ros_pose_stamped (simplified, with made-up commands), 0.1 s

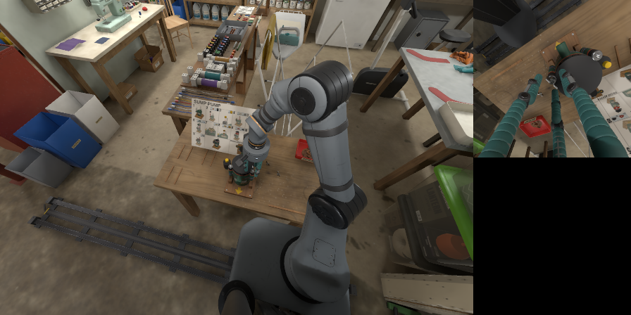R 400 211 216, 0 -1 -100, -22 98 -1, 44. Base. Head 15 57. Camera 8 187 915, 52 14 -84, 25 -97 0
pose: {position: {x: 0.3995, y: 0.2113, z: 0.2158}, orientation: {x: 0.109, y: -0.994, z: 0.004, w: 0.002}}
gripper: {position: 0.0443}
base: {forward: 0.0000, left: 0.0000, turn_left: 0.000}
head: {pan: 0.254, tilt: 1.000}

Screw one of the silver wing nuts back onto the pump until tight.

pose: {position: {x: 0.3995, y: 0.2113, z: 0.2158}, orientation: {x: 0.355, y: -0.935, z: 0.000, w: 0.002}}
base: {forward: 0.0000, left: 0.0001, turn_left: 0.000}
